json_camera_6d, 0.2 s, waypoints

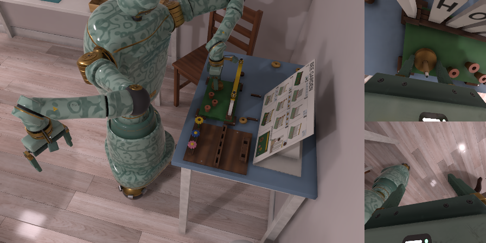R -408 106 963, -3 65 76, -59 60 -53, 110. L 172 -188 1484, 11 68 73, -26 73 -64, 52. Base. Camera 1038, 3 -65 -76
{"right": {"position": [-0.408, 0.106, 0.963], "rotation": [0.805, 0.464, -0.370, -0.593, 0.603, -0.534], "gripper": 0.110}, "left": {"position": [0.172, -0.188, 1.484], "rotation": [0.960, 0.116, -0.256, -0.258, 0.725, -0.638], "gripper": 0.052}, "base": [0.000, 0.000, 0.000]}

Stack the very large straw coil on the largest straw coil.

{"right": {"position": [-0.408, 0.106, 0.963], "rotation": [0.805, 0.464, -0.370, -0.593, 0.602, -0.535], "gripper": 0.110}, "left": {"position": [0.173, -0.187, 1.484], "rotation": [0.960, 0.116, -0.256, -0.258, 0.726, -0.637], "gripper": 0.042}, "base": [0.000, 0.000, 0.000]}
